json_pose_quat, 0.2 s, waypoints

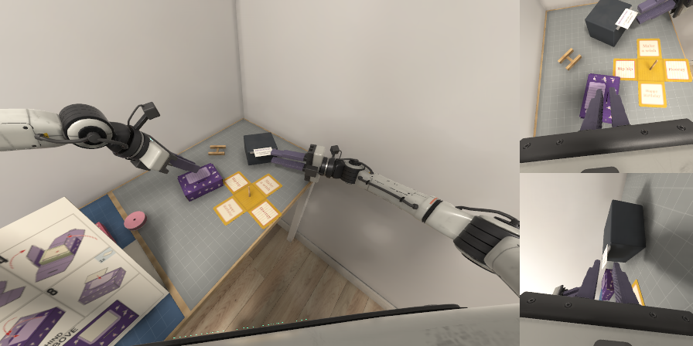R 609 -112 928, 50 86 -12, -6 -10 -99, 26. L 540 160 975, 38 -40 -83, -73 -69 0, 14. Base. Camera 148 -8 1361, 66 -7 -75, -11 -99 0
{"right": {"position": [0.609, -0.112, 0.928], "rotation": [0.642, -0.721, 0.196, -0.172], "gripper": 0.026}, "left": {"position": [0.540, 0.160, 0.975], "rotation": [0.114, 0.879, -0.379, 0.267], "gripper": 0.014}, "base": [0.000, 0.000, 0.000]}

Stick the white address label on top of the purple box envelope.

{"right": {"position": [0.615, -0.103, 0.928], "rotation": [0.641, -0.721, 0.197, -0.172]}, "left": {"position": [0.551, 0.200, 0.966], "rotation": [0.135, 0.842, -0.459, 0.250]}}
